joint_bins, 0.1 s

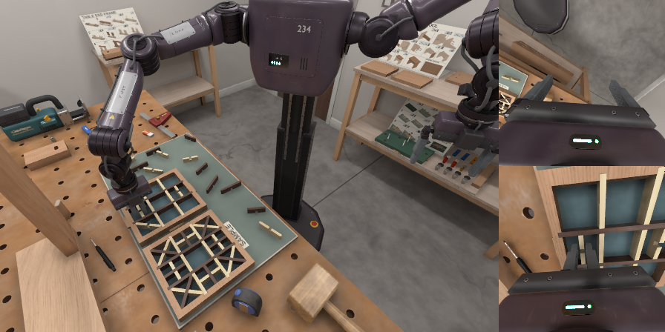R joints 83 38 -113 58 -64 9 53, 575 -342 33, -1 0 -100, -87 50 1, 14. L joints 14 129 -19 125 -65 30 120, 330 433 290, 0 0 -100, 0 100 0, 110. Torso joints 876. Base. Camera 906 192 702, -67 -29 -68, -38 92 -2

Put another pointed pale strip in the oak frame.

131 130 129 131 125 128 128 33 128 128 128 128 128 128 128 255 128 128 128 128
